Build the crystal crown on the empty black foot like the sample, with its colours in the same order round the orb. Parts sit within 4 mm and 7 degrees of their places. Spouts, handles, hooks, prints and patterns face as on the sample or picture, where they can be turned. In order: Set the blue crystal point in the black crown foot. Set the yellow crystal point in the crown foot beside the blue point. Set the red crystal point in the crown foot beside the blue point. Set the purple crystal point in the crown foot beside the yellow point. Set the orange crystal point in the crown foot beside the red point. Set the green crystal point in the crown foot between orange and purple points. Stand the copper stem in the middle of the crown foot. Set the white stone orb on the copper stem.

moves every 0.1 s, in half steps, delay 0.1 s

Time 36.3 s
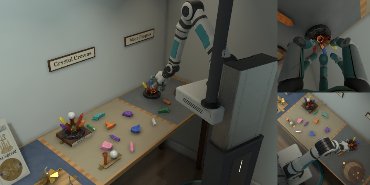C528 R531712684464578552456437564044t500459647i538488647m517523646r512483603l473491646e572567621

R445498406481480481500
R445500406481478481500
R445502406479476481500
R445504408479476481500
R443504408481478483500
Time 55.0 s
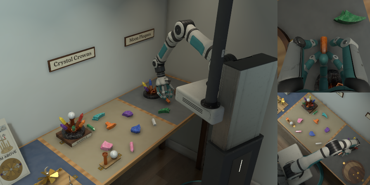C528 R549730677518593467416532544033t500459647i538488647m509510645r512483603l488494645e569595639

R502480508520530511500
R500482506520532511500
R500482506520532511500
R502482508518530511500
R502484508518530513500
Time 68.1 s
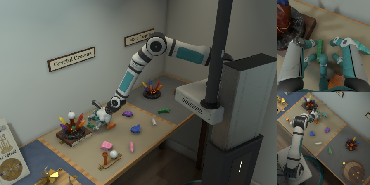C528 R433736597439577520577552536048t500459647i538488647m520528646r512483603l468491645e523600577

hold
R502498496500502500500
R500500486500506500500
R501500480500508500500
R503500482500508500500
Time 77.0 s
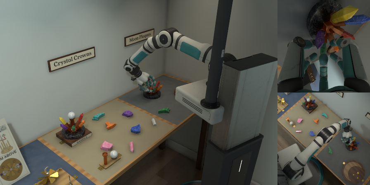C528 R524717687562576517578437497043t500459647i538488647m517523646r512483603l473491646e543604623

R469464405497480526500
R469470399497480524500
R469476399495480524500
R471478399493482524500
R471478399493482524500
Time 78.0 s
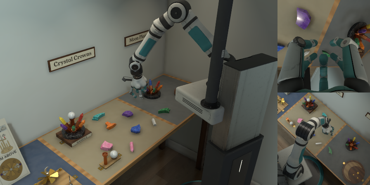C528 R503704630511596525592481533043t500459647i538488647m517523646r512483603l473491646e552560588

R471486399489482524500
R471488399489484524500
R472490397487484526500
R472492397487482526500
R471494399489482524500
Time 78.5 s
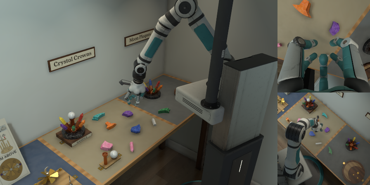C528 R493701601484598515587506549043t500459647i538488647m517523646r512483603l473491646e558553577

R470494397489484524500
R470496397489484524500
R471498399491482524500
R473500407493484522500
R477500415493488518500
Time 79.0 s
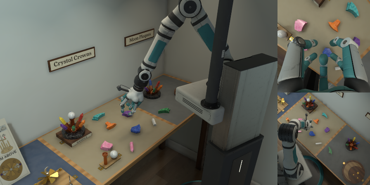C528 R484699573462592503574528561043t500459647i538488647m517523646r512483603l473491646e558552567

R477502413491488518500
R475506405491484522500
R474508397493484524500
R472510395493486524500
R472514397495486524500
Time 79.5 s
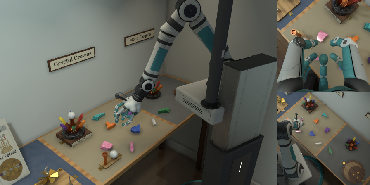C528 R477701550447584493560543567043t500459647i538488647m517523646r512483603l473491646e554555559

R471520399495486524500
R471530403495488524500
R473542407493490524500
R479552421493492522500
R488554452495496516500
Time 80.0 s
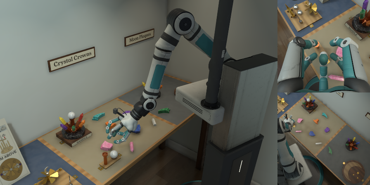C528 R467709520430569482539559571043t500459647i538488647m517523646r512483603l473491646e541571541

R495544478498498510500
R500522494
hold
hold
hold
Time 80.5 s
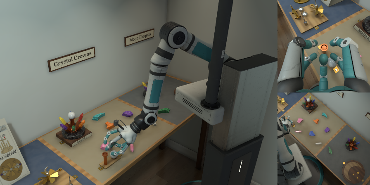C528 R466717515426564480535562570043t500459647i538488647m517523646r512483603l473491646e538578538

R500500502
hold
R494508500
R486520496
R480528495
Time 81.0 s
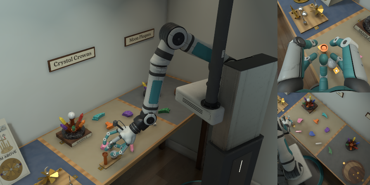C528 R464719514426564480535562570043t500459647i538488647m517523646r512483603l473491646e536581537

R476530493
R478526495
R482520495
R488514498
R492510498
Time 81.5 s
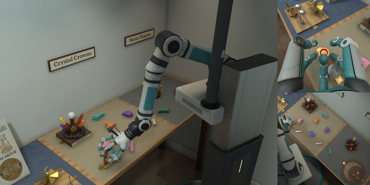C528 R458726513426564480535562570043t500459647i538488647m517523646r512483603l473491646e532588536

hold
R502500500
hold
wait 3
R500498502
hold
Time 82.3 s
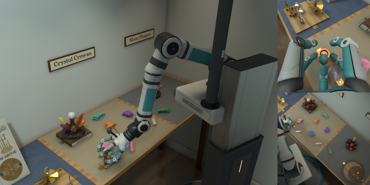C528 R457727513426564480535562570043t500459647i538488647m517523646r512483603l473491646e532589536

hold
Rm497495501l506502500
Rm496494501l507503501
Rm496494501l507503501
Rm494492499l509503499
Rm493491497l511504497
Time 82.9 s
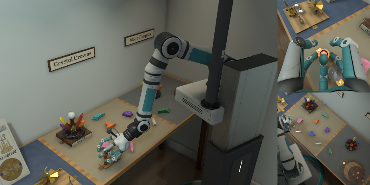C528 R457727513426564480535562570040t500459647i538488647m514519647r512483603l478493647e532589536

Rm493490496l512504496
Rm493490495l511504496
R502498502m492490495l512504495
hold
Rl511505494
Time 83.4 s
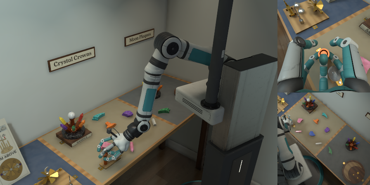C528 R457727513426564480535562570034t500459647i538488647m510511647r512483603l487494647e532589536

Rl510506494
hold
R502496500
R502482500
R504464506500500502500
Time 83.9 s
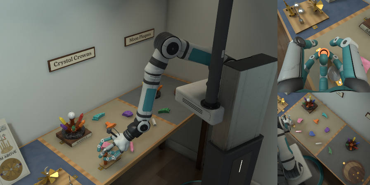C528 R457727513426564480535562570034t500459647i538488647m510511647r512483603l487494647e532589536

R513446530500502502500
R522436559500506500500
R529444583502510496500
R533458593502512494500
R535468597500512494500
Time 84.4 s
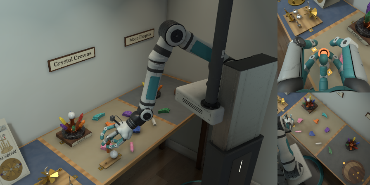C528 R463713527426565484539561569034t500459647i538488647m510511647r512483603l487494647e538573547

R537474599500514494500
R537478599502516494500
R537480599502518494500
R537482599500518494500
R537484599500518494500
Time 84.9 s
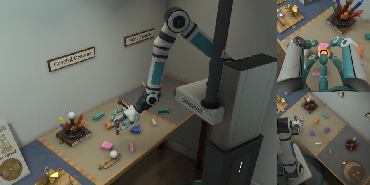C528 R472707552428569494551559563034t500459647i538488647m510511647r512483603l487494647e543565559

R539484601500520496500
R539486599500522496500
R537486599500522498500
R537486599502522498500
R539490599502522498500
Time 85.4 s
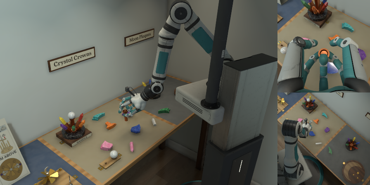C528 R483703583431572508565557550034t500459647i538488647m510511647r512483603l487494647e551558576

R537490599500522500500
R539490601500522500500
R539492601500524500500
R537492599500524500500
R537492599502522500500
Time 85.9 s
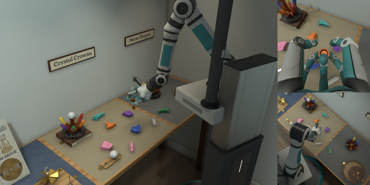C528 R493701612435572522575556535034t500459647i538488647m510511647r512483603l487495647e557557589

R539492599502522502500
R539494599502522502500
R539496599502522502500
R537496599504522502500
R537498599504520502500
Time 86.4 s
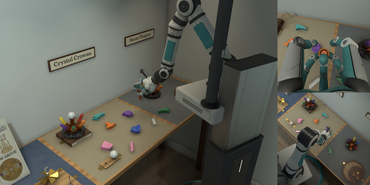C528 R503700638439571535579557521034t500459647i538488647m510511647r512483603l487495647e563557599

R539500599504518504500
R539502599504518504500
R539502599504518504500
R539502597504518502500
R539506597506516502500
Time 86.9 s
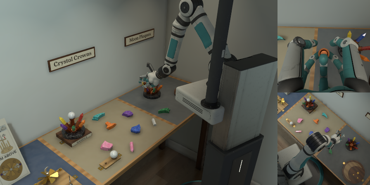C528 R514701669445568548580560508034t500459647i538488647m510511647r512483603l487495647e570562614

R537510599506514504500
R537514599506512504500
R537522595506512502500
R535528587504510502500
R526530561502506500500
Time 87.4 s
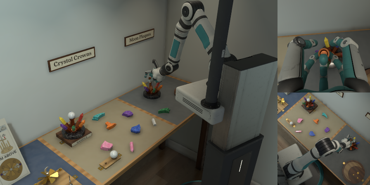C528 R524706697449564558579562501034t500459647i538488647m510511647r512483603l487495647e575573628

R515526529
R506514508
hold
hold
hold
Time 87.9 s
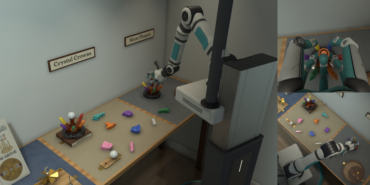C528 R526711703450564559579561500034t500459647i538488647m510511647r512483603l487495647e575577631

hold
hold
R502498496
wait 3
R502500500
R502504500498500502500
R502508498496500504500
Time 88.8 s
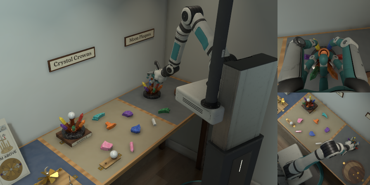C528 R526711703450564559579562500034t500459647i538488647m510511647r512483603l487495647e575577631

R502508498
R502506500
R502506500
R504506498
R504506498
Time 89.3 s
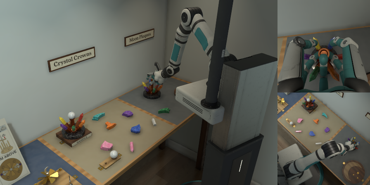C528 R526714703449564558578563498034t500459647i538488647m510511647r512483603l487495647e575579633

R502508500
R502508500
R502508498
R502508498
R502510498
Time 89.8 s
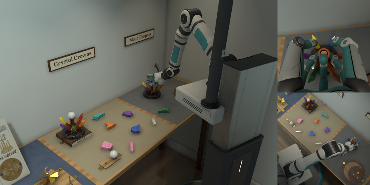C528 R526717703449564558578563498034t500459647i538488647m510511647r512483603l487495647e574582634

R502510498
R502508500
R502506500
hold
R502500498
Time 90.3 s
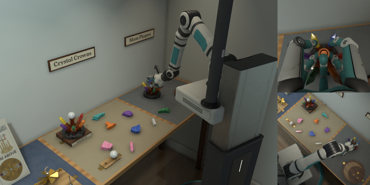C528 R526720703449564558578563498034t500459647i538488647m510511647r512483603l487495647e573584635

R502498498
hold
Rm494495496l506504496
Rm505506500l493498500
hold
Rm505506500l493497500
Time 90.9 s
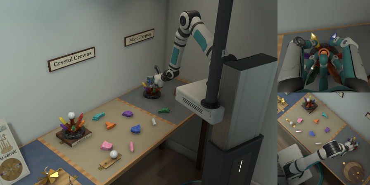C528 R526720703449564558578563498036t500459647i538488647m511513647r512483603l484494647e573584635

Rm504507500l493497500
Rm504507499l492498499
Rm503507499l492498499
Rm505508500l491498500
Rm505508501l490497501
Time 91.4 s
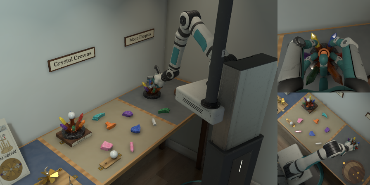C528 R526720703449564558578563498043t500459647i538488647m517522646r512483603l474491646e573584635

hold
hold
Rl498500500
Rm500501500
hold
R506488494
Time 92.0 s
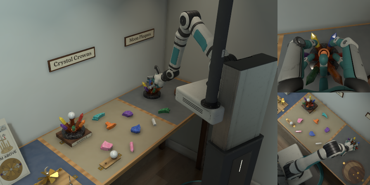C528 R526720703449564558578563498049t500459647i538488647m522529647r512483603l465489647e573584635

R512472486
R511454464
R500444434498498500500
R487450411498494500500
R479464401498492498500
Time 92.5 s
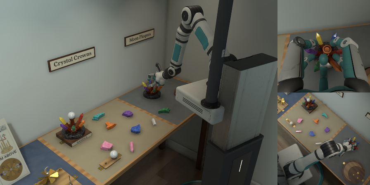C528 R527710692449565557578563499049t500459647i538488647m521530647r512483603l465489647e574571626

R476478397496490498500
R474484397496486498500
R474486397496484498500
R474488395496484498500
R474492395498482498500
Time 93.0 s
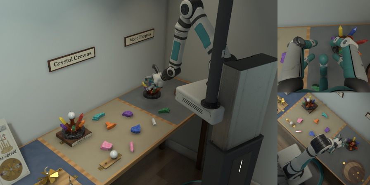C528 R519705663444567548579561506049t500459647i538488647m521530647r512483603l465489647e568562613

R472494397498482498500
R472494397498480500500
R474496397498478500500
R472496397498478498500
R472498397498478498500
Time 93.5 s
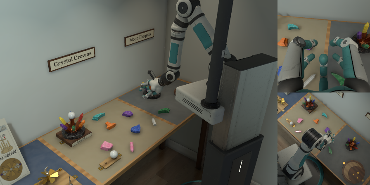C528 R510704634438569537578559520049t500459647i538488647m521530647r512483603l465489647e561559600

R472500395500476500500
R472500397500474502500
R472502397500474502500
R472502397500474502500
R472504397500474502500
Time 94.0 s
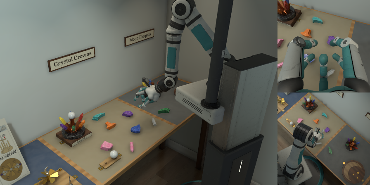C528 R501704604431569522571559538049t500459647i538488647m521530647r512483603l465489647e552559586

R472506397500474502500
R472506397500474504500
R469506399500474504500
R469510399500474506500
R471512399500474506500
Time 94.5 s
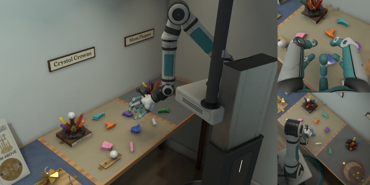C528 R492706575426567505558560554049t500459647i538488647m521530647r512483603l465489647e545563570

R471512399500476506500
R471514399500478508500
R471518399500478508500
R471522401498480508500
R471528403498482510500
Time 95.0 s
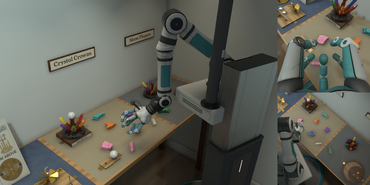C528 R484710549423563490543563565049t500459647i538488647m521530647r512483603l465489647e539569556

R471536405498482510500
R479540425498486506500
R487538458498492504500
R497526484
R500508496
